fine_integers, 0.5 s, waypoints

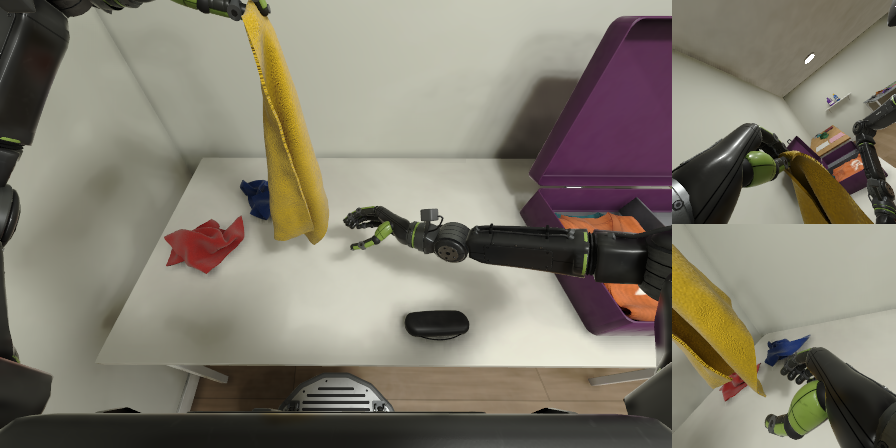R 459 -39 179, -15 89 -43, 99 17 1, 60, tips 15 9 125, 21 84 125, 4 84 125, -12 84 122, -28 87 109. L 487 106 584, 2 -77 -64, -4 64 -77, 0, tips 17 -57 121, 20 -70 126, 4 -62 123, -13 -61 122, -27 -62 109. Base. Head 0 52. Camera 99 0 675, 61 0 -79, 0 -100 0
45870,-3948,17860,-13656,-16381,-8807,5961,1498,948,12450,2098,8407,12532,413,8411,12529,-1212,8428,12202,-2759,8669,10935,48696,10638,58384,-645,28422,-13254,0,1700,-5666,12122,2043,-6964,12646,351,-6220,12332,-1288,-6064,12162,-2746,-6242,10948,0,0,0,11,9060

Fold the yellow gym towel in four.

46792,-4756,14901,-13552,-15985,-9142,5973,1501,942,12450,2095,8425,12532,417,8485,12520,-1209,8446,12203,-2733,8726,10916,48737,10675,58394,-642,28421,-13275,0,2032,-8448,10274,2047,-4256,11706,385,-5836,12181,-1290,-6059,12164,-2740,-6238,10950,-6,10,1,-11,9072
